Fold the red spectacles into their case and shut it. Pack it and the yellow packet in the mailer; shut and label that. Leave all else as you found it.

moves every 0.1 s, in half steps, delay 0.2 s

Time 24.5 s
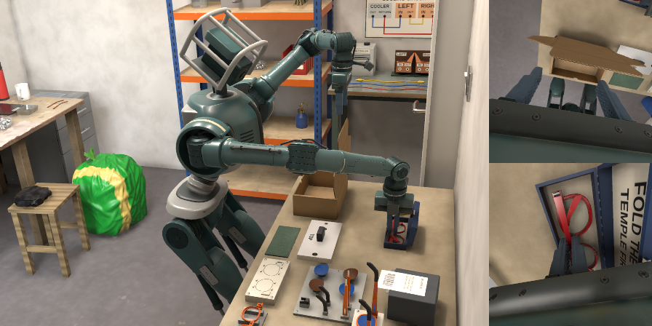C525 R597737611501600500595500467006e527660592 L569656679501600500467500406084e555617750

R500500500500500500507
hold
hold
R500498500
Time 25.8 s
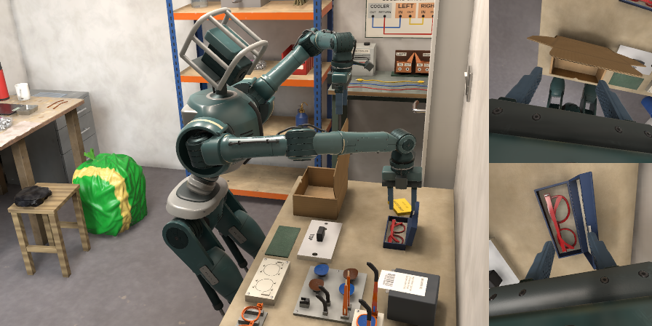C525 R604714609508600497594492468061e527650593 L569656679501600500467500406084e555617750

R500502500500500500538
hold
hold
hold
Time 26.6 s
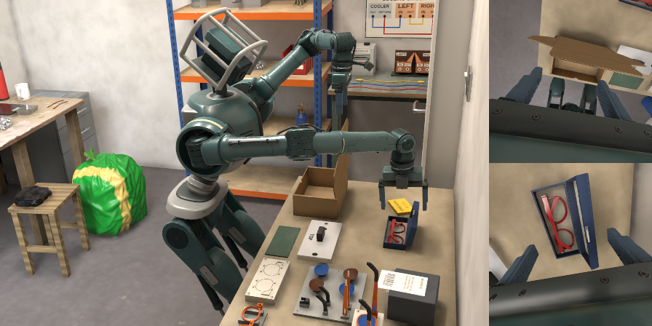C525 R604717609508600497594492468108e527651593 L569656679501600500467500406084e555617750

R500560500
R500558500
R500548500
R500536500498502496491
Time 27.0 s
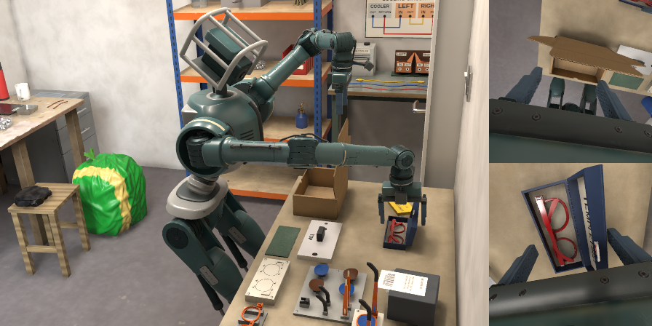C525 R604731609508600497594492468108e528659594 L569656678501600500467500406084e555617750

R498514500493502486500
R492494501490500473483e477456458
R490486503490500467500e471444458
R488488505490500467490e474452468
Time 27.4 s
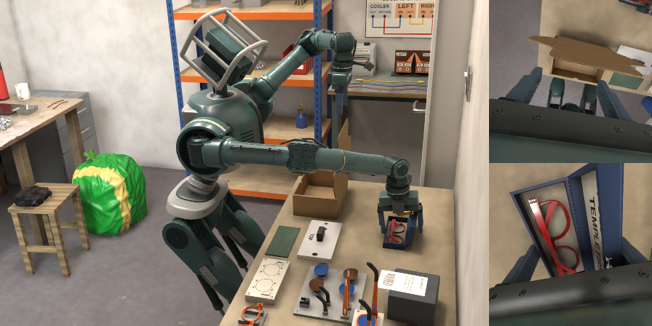C525 R604734609519598493593480468090e526656589 L569656678501600500467500406084e555617750

R488492505488500469500e478468474
R488488505490500471500e480482475
R484474507495500482500e479478479
R479462509
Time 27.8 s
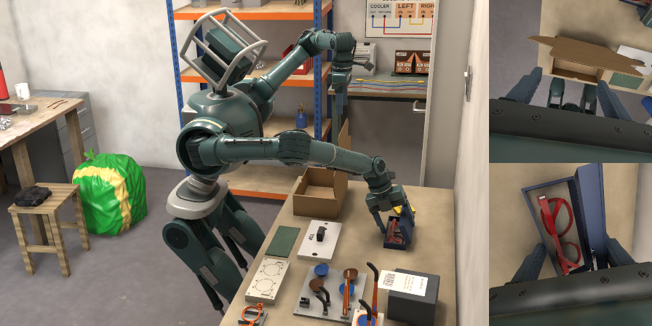C525 R601732610542590485585456471081e520648583 L569656679501600500467500406084e555617750

R473466510503500510500
R469476510508500525500
R469488510510500531500
R467498512512500533500
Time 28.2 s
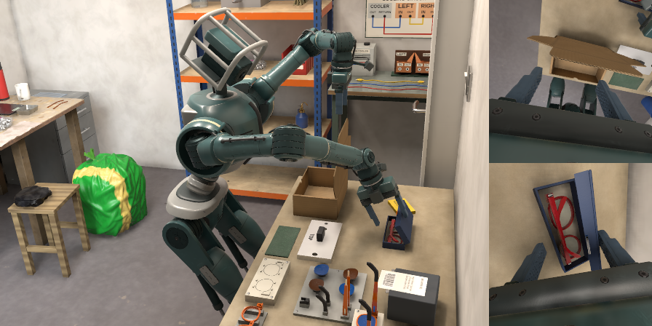C525 R595725612537592487587461470081e517644580 L569656679501600500467500406084e555617750

R471504512512500533500
R473508510512500533500
R475512508512500533500
R478514507512500533500
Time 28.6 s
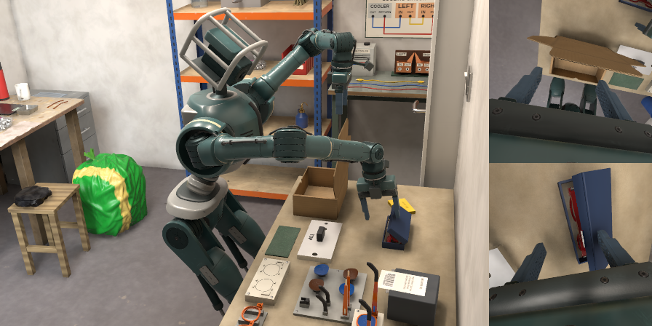C525 R589725615513599496594487467081e519647581 L569656679501600500467500406084e555617750

R482516507510500529500
R488518505508498525500
R494512504505500514500
R498502502502500504510
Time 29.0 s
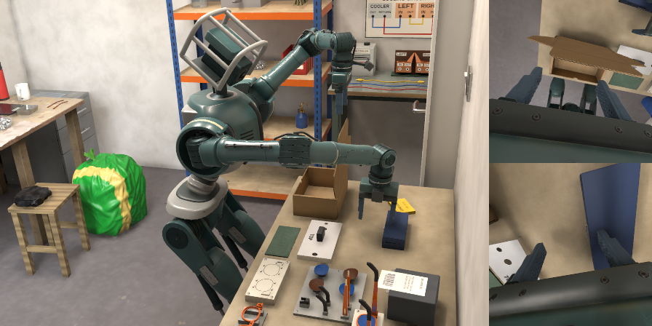C525 R585728616490599504594510468080e523653585 L569656678501600500467500406084e555617750

R500488498
R508472495498500498500
R539476485497500492500
R566492476495500486500
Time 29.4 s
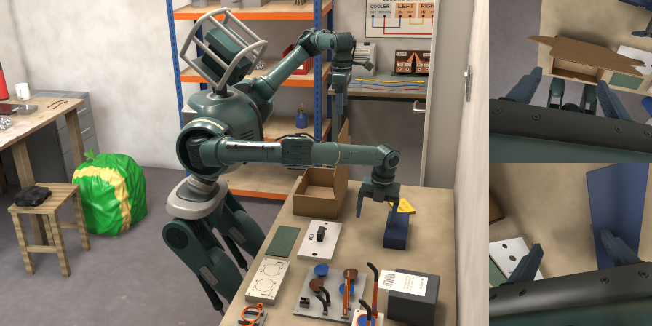C525 R585725616489599504594512468090e523652586 L569656678501600500467500406084e555617750

R566504478495500486500
R551504483495500488500
R529502490
hold
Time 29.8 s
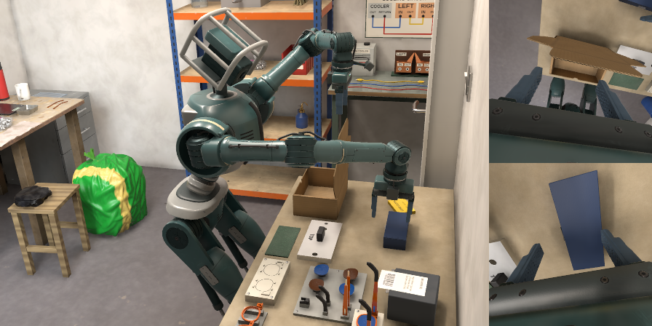C525 R598725611499600501595501468090e527655592 L569656678501600500467500406084e555617750

hold
R500500500
R502502500
R504518500500502498500
R504534500
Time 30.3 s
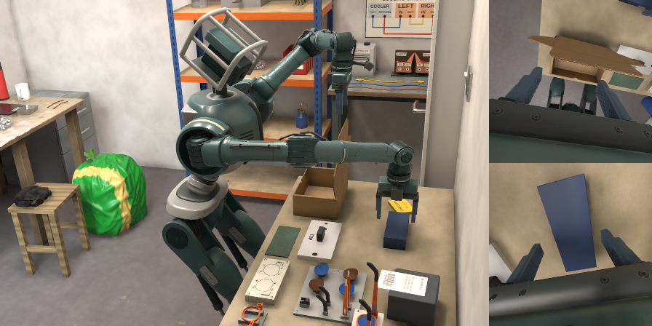C525 R599725611500600500595500467090e527656593 L569656678501600500467500406084e555617750

R502540500
R502538500
R500536500
R500534498
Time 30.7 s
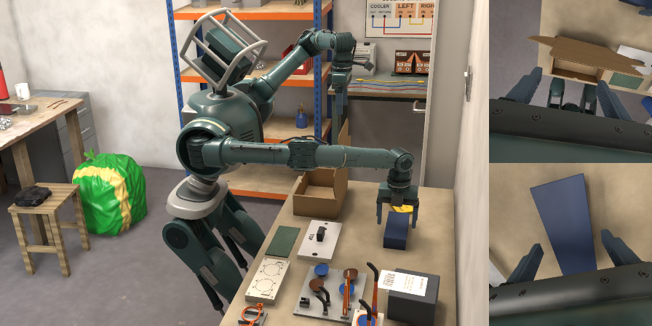C525 R600732611500600500594500467090e528660594 L569656678501600500467500406084e555617750

R500522498
hold
hold
R500500500500500500497
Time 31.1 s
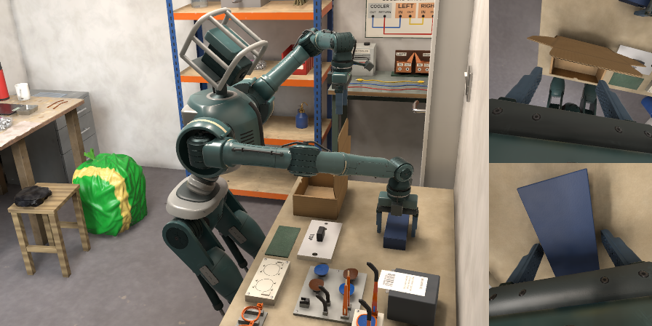C525 R600738611501600500594500467090e528663594 L569656678501600500467500406084e555617750

hold
hold
R500500502500500500497
hold
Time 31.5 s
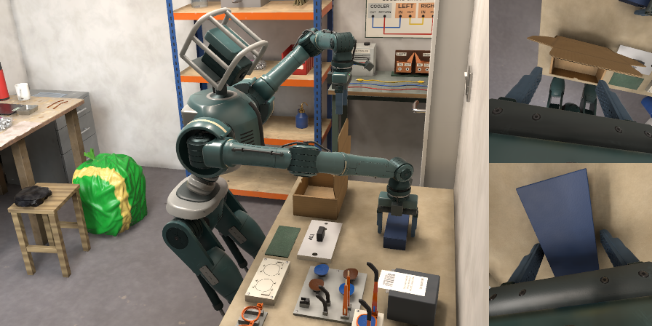C525 R600738611501600500594499467087e528663594 L569656678501600500467500406084e555617750

R500500500500500500497
hold
R500500500500500500497
hold
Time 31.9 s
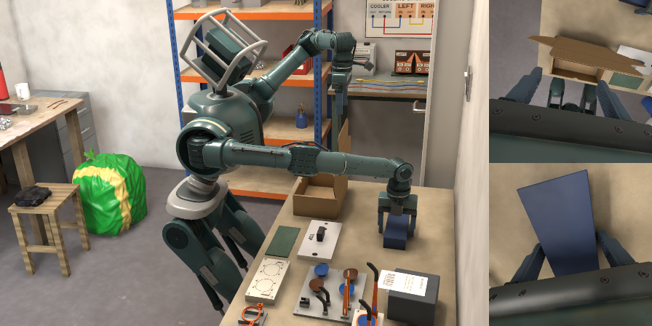C525 R600738611501600500594499467081e528663594 L569656678501600500467500406084e555617750

R500500500500500500497
hold
R500500500500500500497
hold
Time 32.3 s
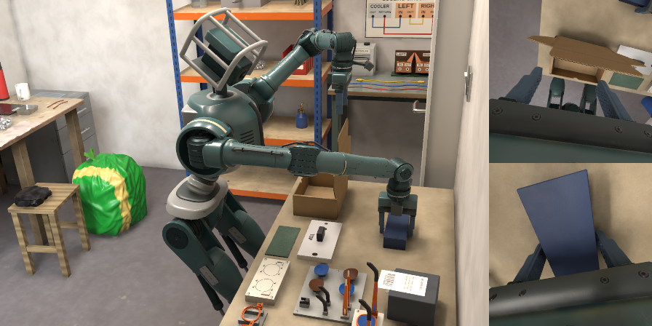C525 R600738611501600500594499467075e528663594 L569656678501600500467500406084e555617750

R500500500500500500497
hold
R500500500500500500497
hold
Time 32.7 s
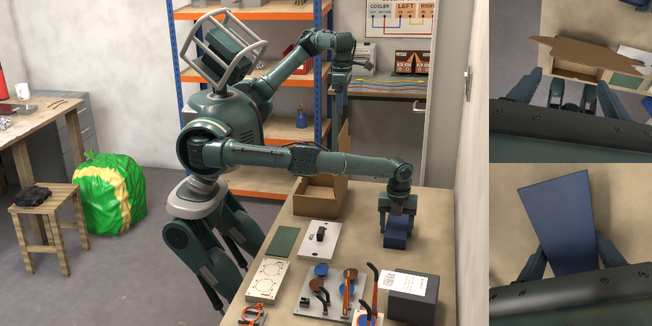C525 R600738611501600500594499467068e528663594 L569656678501600500467500406084e555617750

R500500500500500500497
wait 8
R502476502 L526516498500512500500
R500450502e500462500 L553532493500524500500
R502426500e494452496 L571544493500530500500
R500414500 L579550493500534500500
R500408500 L577560493500536500500
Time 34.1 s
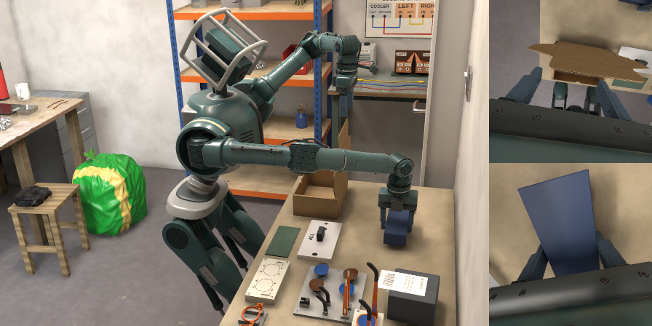C525 R600730611501600500594499467068e528656594 L577661678500600500456500410084e559622748

R500410500 L571570493498538498500
R500424500 L563576494498538498500e523540485
R500442500 L557580494500536500500e519538483
R500468500 L553582493500536500500
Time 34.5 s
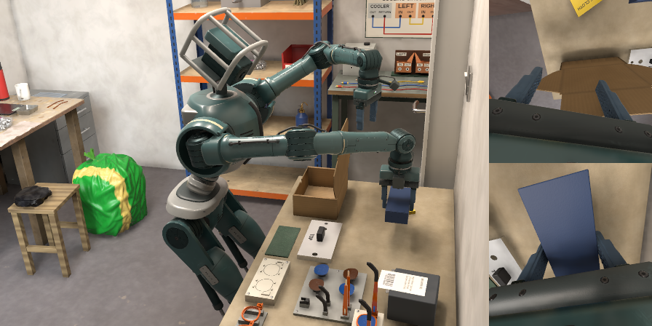C525 R600711611501600500594499467068e526647594 L593675676500600500433500426084e565631744

L550586495500538498500
L548586495500538498500
L546584495498536500500
L540576497498532500500e511538481
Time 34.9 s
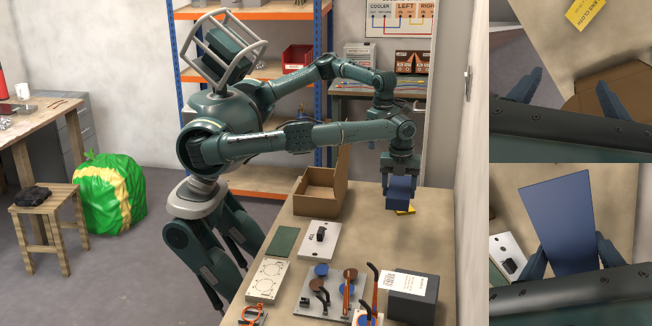C525 R600705611501600500594499467068e526646594 L605694675500600500415500448084e569642740

L534562498500526498500
L518532497500514498500
L504508498
L500500500
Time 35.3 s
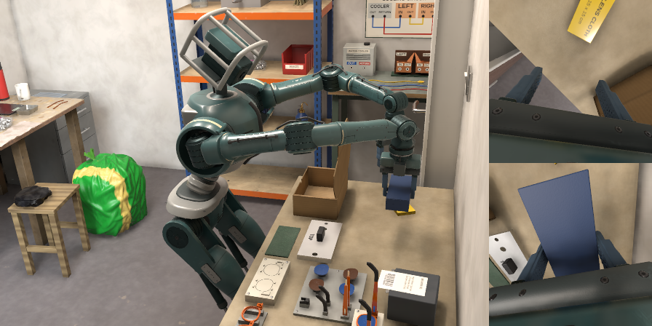C525 R600705611501600500594499467068e526646594 L613709674499600500405500468084e571649736

hold
L500500500500500500500 B500500499
B501503489
B504507472
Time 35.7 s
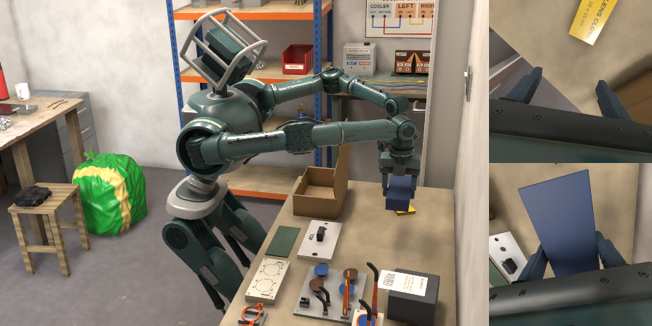C525 R600705611501600500594499467068e526646594 L614709674500600500405500469084e571649736

B506511456
B507513448
B507512450
B505509463
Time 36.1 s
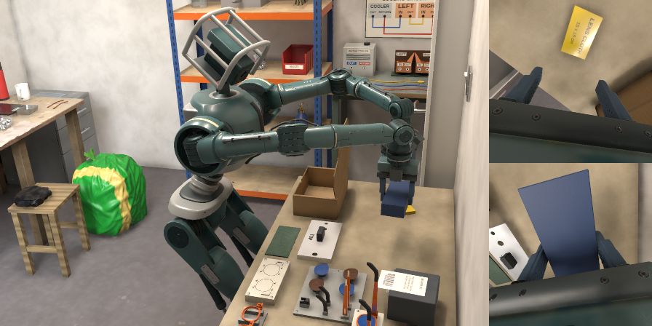C525 R594705598501600500590499455068e519646591 L615709659500600500402500480084e580649726

B503505481
hold
hold
hold
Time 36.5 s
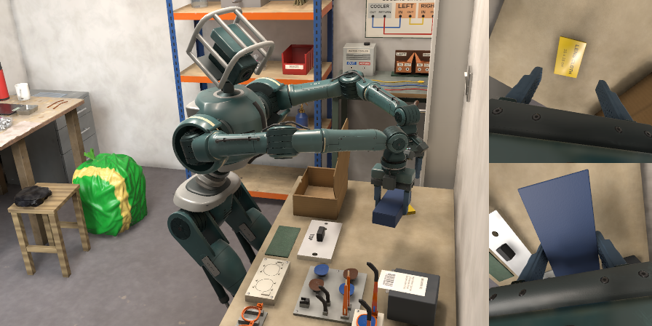C525 R590705591501600500586499449068e514646589 L615709650500600500401500487084e586649719

hold
hold
L502524500
L502552500
L502574500
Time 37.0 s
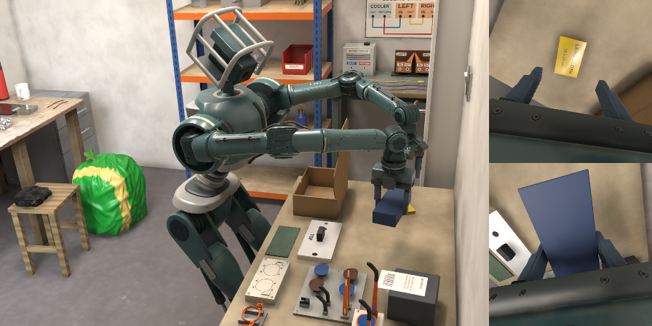C525 R590705591501600500586499449068e514646589 L615710650500600500401500487084e586650719

L502584500
L502582500e503538490
L500572500e501530490
L500556500
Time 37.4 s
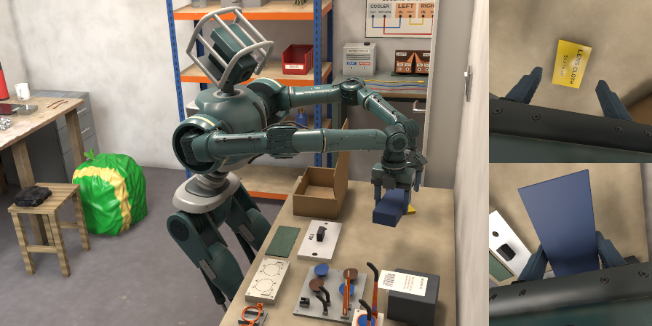C525 R590705591501600500586499449068e514646589 L616726651500600500401500487084e586659718

L500536500
L500518500
hold
hold
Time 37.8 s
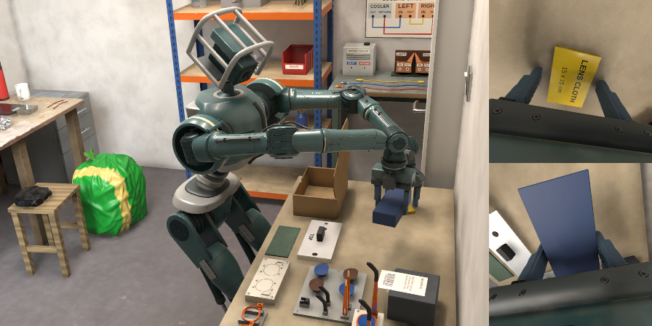C525 R590705591501600500586499449068e514646589 L616737651500600500401500487084e586663717

hold
hold
L500502500500500500497
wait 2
L500502500500500502497
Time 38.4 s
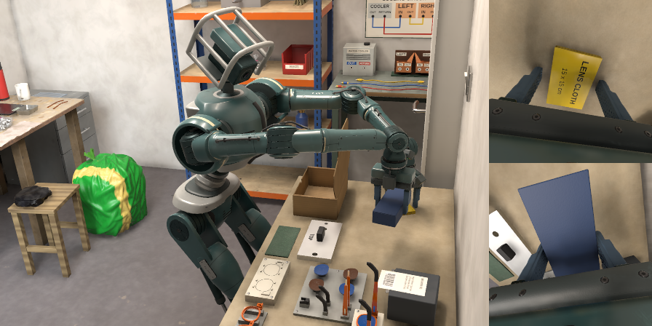C525 R590705591501600500586499449068e514646589 L616737650501600500401501487081e586663717

hold
L500502500500500500497
hold
L498502500500500500497
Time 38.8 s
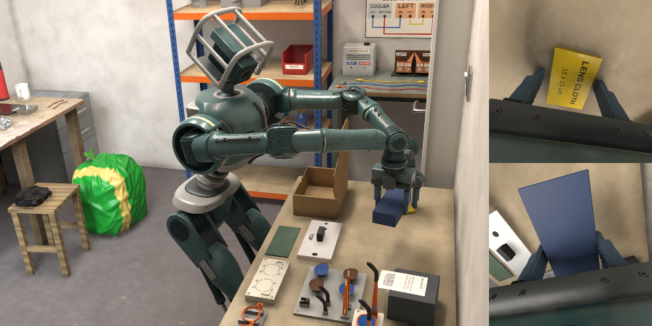C525 R590705591501600500586499449068e514646589 L616737650500600500401500487075e586663716

hold
L498502500500500502497
hold
L498502500500500500497
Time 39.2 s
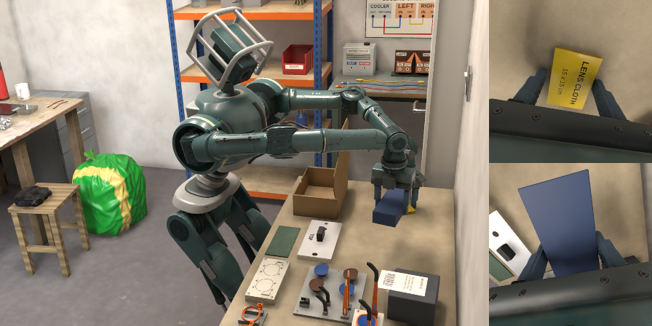C525 R590705591501600500586499449068e514646589 L616737650501600500401501487068e586663716

hold
L498502500498502502497
hold
L500502500500500500497
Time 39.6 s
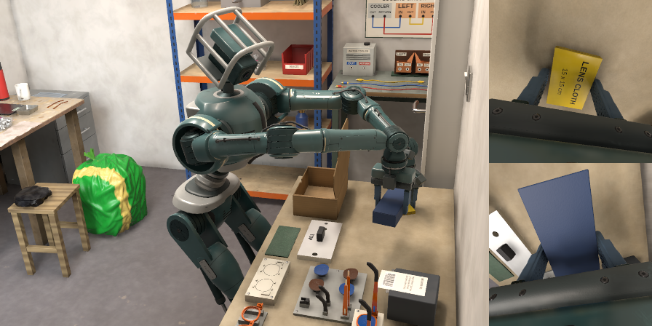C525 R590705591501600500586499449068e514646589 L616737650501600500401501487063e586663717

hold
L498502500500500500497
hold
hold
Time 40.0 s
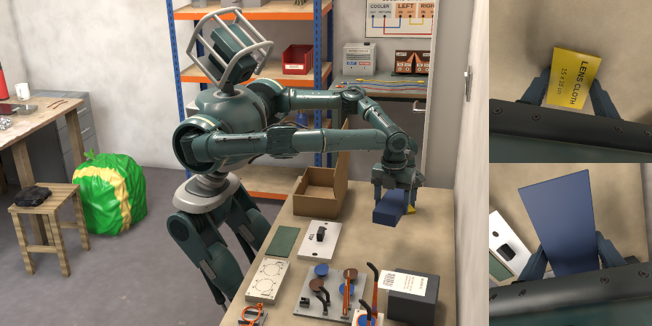C525 R590705591501600500586499449068e514646589 L616737650501600500401501488059e586663717

hold
hold
R472496494500502500500 L500472500
R443490488500506500500 L498438502
R421484483500508500500 L488410503e501452516
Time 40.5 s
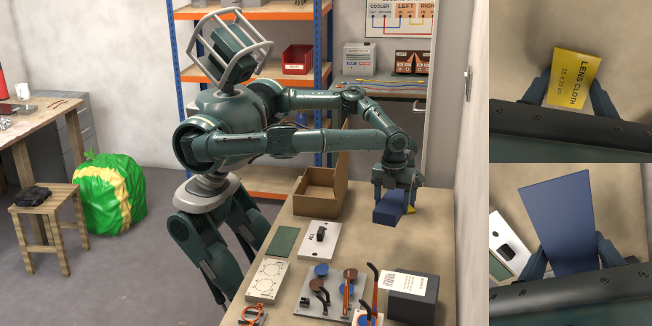C525 R588705591500600500586500449068e512645587 L616735651500600500401500488059e586662717

R411484482500508500500 L479404513e500446526
R405486482500508500500 L483424545e500452556
R403486480500510502500 L493448578
R405484482502510502500 L510464595
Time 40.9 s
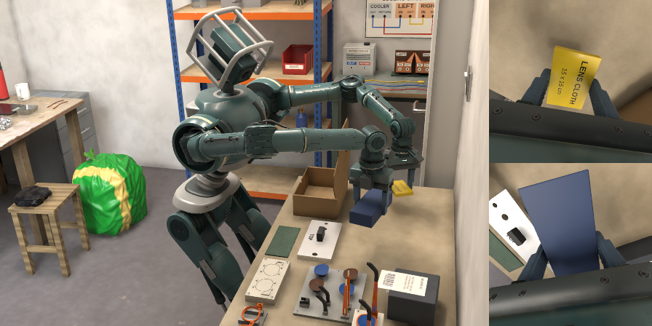C525 R569702586501600500583499444068e494638573 L613716655501600500401501488059e587651725

R403484480502508502500 L526470600
R405486480500508502500 L534474598
R407488480500510502500e409494474 L536474599e485492573
R419488483500508500500 L536474599e481490569
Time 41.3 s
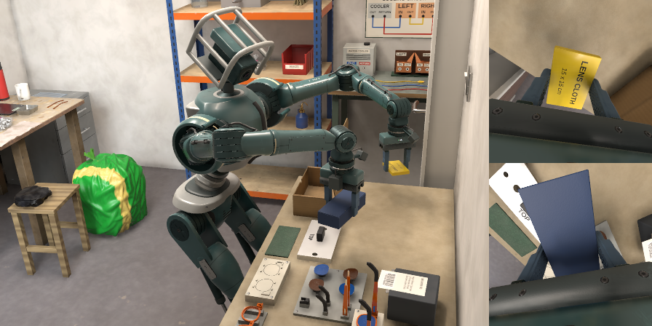C525 R548699582501600500578500438068e474636564 L617709677501600500401501488059e585649745

R435490486500506500500 L534474596
R462494492500504502500 L532478586
L526482568
L516490537
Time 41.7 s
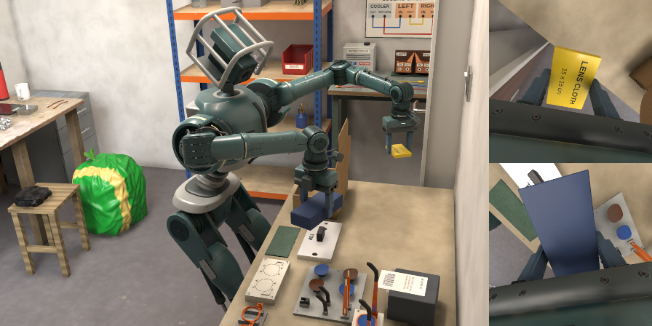C525 R534697579501600500575499434068e460636560 L624704698500600499401500488059e581649759

L505498512
L500500500
hold
B499500501
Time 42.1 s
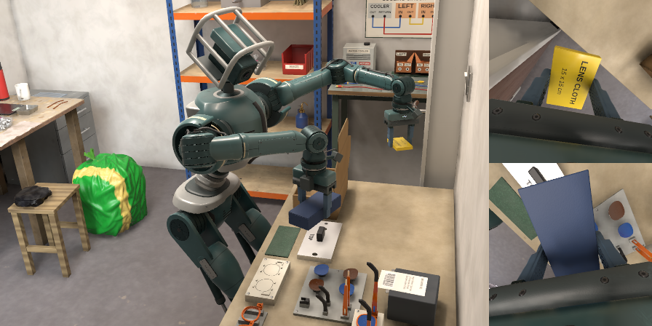C525 R534697579500600500575500434068e460636561 L626702702500600500401500488059e580649762

B493496508
B483490521
B471482536
B461475548
B454471557
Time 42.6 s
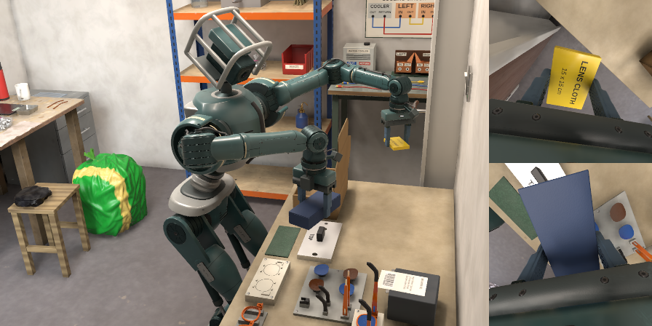C525 R533697582500600500578500437068e460636560 L620703709500600500401500483059e567649768

B451469561
B451469561
B454470558
B459474551
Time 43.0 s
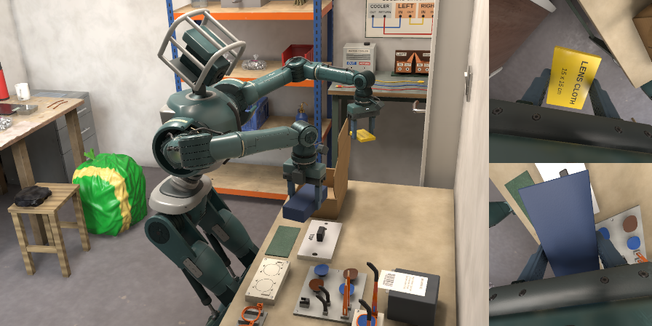C525 R527697593500600500588500452068e459636558 L589702734500600500406500466059e526649783

B468480539
B479487527
B491494513
hold
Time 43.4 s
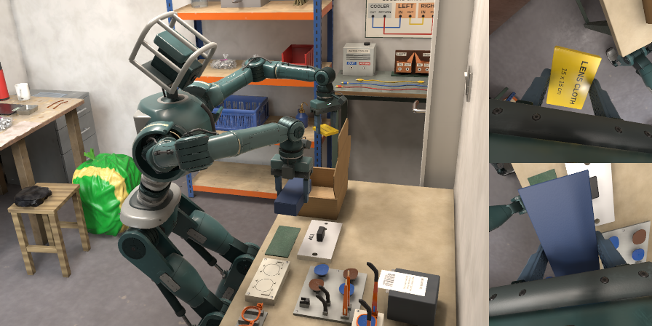C525 R520696601500600500594500465068e458636557 L561702749501600500412500453059e496649788

hold
hold
hold
hold
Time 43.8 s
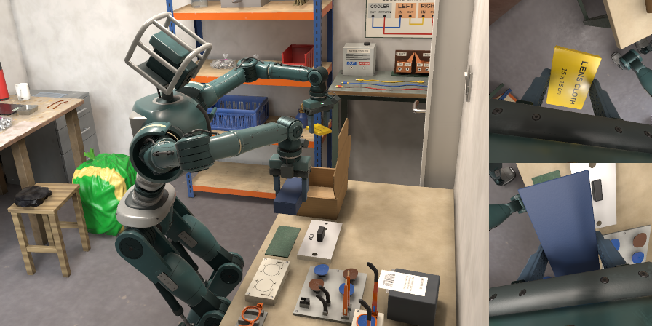C525 R520697601500600500594500466068e458636557 L560703750500600500412500452059e495649788

hold
R498506528
R498514558
R499518580
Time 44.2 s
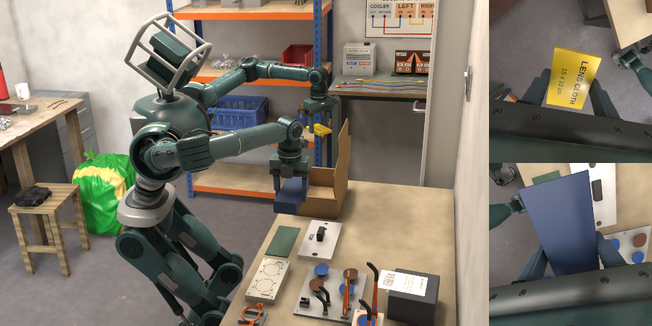C525 R520697604500600500594500466068e459636558 L560702750500600500412500452059e495649788

R498520592
R498522598e555482552
R499524600
R510522597
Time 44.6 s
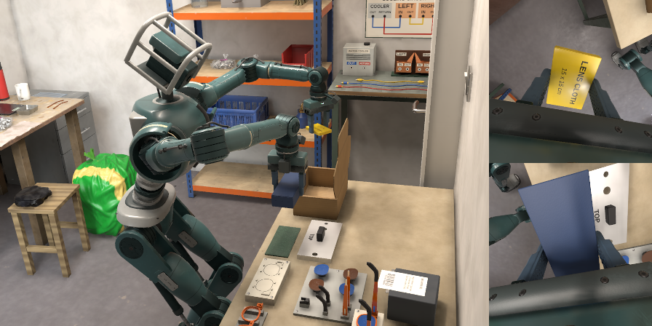C525 R519702623500600500594500466068e470633567 L560702750500600500412500452059e495649788

R522520596
R538518591
R551514585
R561512578500498500500e551512585
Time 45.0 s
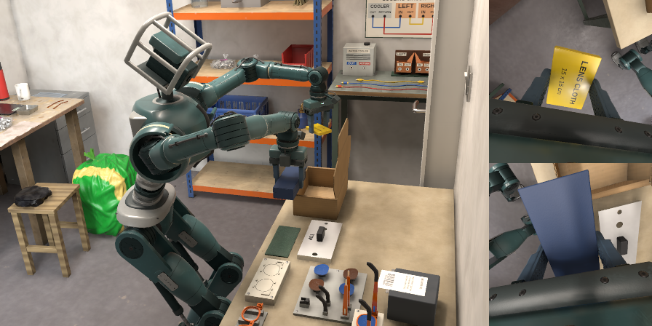C525 R524707644500600500594500466068e484633582 L560702750500600500412500452059e495649788

R569510573e545518585
R576510569e540526587
R574508565
R565506554
